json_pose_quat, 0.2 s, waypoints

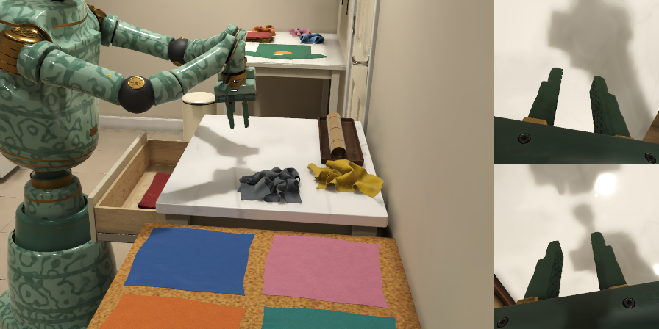R 607 -69 959, 11 9 -99, -99 -1 -11, 30. L 594 79 958, 11 -8 -99, -99 0 -11, 30. Base. Camera 763 -1576 1461, -8 92 -38, 100 9 2
{"right": {"position": [0.607, -0.069, 0.959], "rotation": [0.070, -0.710, 0.701, -0.007], "gripper": 0.030}, "left": {"position": [0.594, 0.079, 0.958], "rotation": [0.010, -0.703, 0.708, -0.068], "gripper": 0.030}, "base": [0.000, 0.000, 0.000]}

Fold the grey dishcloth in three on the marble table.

{"right": {"position": [0.608, -0.070, 0.958], "rotation": [0.071, -0.710, 0.701, -0.006]}, "left": {"position": [0.594, 0.078, 0.958], "rotation": [0.011, -0.703, 0.708, -0.067]}, "base": [0.004, -0.048, -0.002]}
